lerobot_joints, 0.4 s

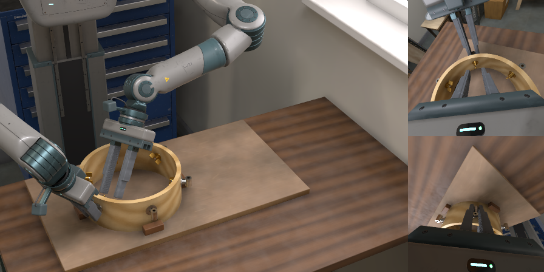R joints 79 21 -96 50 -65 79 80, 710 -132 78, -26 38 -89, -82 -57 0, 15. L joints 73 22 -96 100 45 -49 34, 666 -69 91, 43 -47 -77, -82 -56 -12, 34. Torso joints 825. Camera 1919 -360 1152, -75 32 -58, 39 92 1
{"right_j1.pos": 78.7, "right_j2.pos": 21.1, "right_j3.pos": -95.8, "right_j4.pos": 50.4, "right_j5.pos": -64.6, "right_j6.pos": 79.1, "right_j7.pos": 79.6, "right_grip.pos": 12, "left_j1.pos": 72.7, "left_j2.pos": 22.4, "left_j3.pos": -95.7, "left_j4.pos": 99.9, "left_j5.pos": 44.8, "left_j6.pos": -49.1, "left_j7.pos": 33.6, "left_grip.pos": 27, "t1.pos": 824.8}

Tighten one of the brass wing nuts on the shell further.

{"right_j1.pos": 78.7, "right_j2.pos": 21.1, "right_j3.pos": -95.8, "right_j4.pos": 50.4, "right_j5.pos": -64.5, "right_j6.pos": 79.0, "right_j7.pos": 79.7, "right_grip.pos": 0, "left_j1.pos": 72.5, "left_j2.pos": 21.8, "left_j3.pos": -95.6, "left_j4.pos": 99.2, "left_j5.pos": 44.5, "left_j6.pos": -49.0, "left_j7.pos": 33.6, "left_grip.pos": 16, "t1.pos": 824.8}
